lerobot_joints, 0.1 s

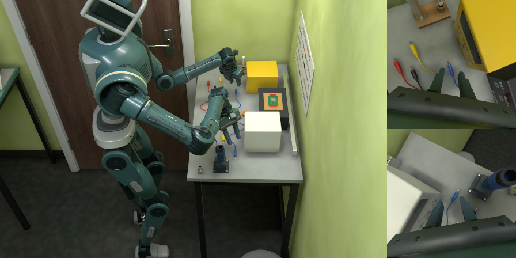R joints 59 27 -85 97 -138 100 -51, 459 -149 81, 22 -35 -91, -86 -51 -2, 39. L joints 27 -10 4 83 -24 -94 39, 546 242 69, 24 24 -94, 71 -71 0, 32. Torso joints 477. Base. Camera 204 -1385 1376, 5 72 -70, 99 -13 -6
{"right_j1.pos": 59.3, "right_j2.pos": 27.0, "right_j3.pos": -84.9, "right_j4.pos": 97.5, "right_j5.pos": -137.7, "right_j6.pos": 99.8, "right_j7.pos": -50.6, "right_grip.pos": 35, "left_j1.pos": 26.8, "left_j2.pos": -9.6, "left_j3.pos": 4.4, "left_j4.pos": 82.5, "left_j5.pos": -24.4, "left_j6.pos": -93.5, "left_j7.pos": 39.3, "left_grip.pos": 29, "t1.pos": 477.1, "forward.pos": 0.0, "left.pos": 0.0, "turn_left.pos": 0.0}

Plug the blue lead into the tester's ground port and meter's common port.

{"right_j1.pos": 61.4, "right_j2.pos": 26.1, "right_j3.pos": -89.0, "right_j4.pos": 96.6, "right_j5.pos": -137.2, "right_j6.pos": 98.8, "right_j7.pos": -49.1, "right_grip.pos": 35, "left_j1.pos": 26.7, "left_j2.pos": -9.6, "left_j3.pos": 4.4, "left_j4.pos": 82.1, "left_j5.pos": -24.4, "left_j6.pos": -93.1, "left_j7.pos": 39.5, "left_grip.pos": 29, "t1.pos": 476.7, "forward.pos": -0.1, "left.pos": -0.1, "turn_left.pos": 0.0}
